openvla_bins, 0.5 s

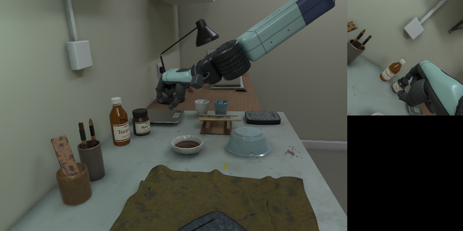R -22 -40 736, -29 71 64, -81 -54 23, 11, tips 15 28 124, 15 65 125, 7 44 74, -10 40 66, -21 39 59. Camera 384, -6 -94 -33

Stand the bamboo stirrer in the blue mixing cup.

190 119 179 92 173 172 29 128 128 128 128 128 128 128 128 128 128 128 128 128 128 128
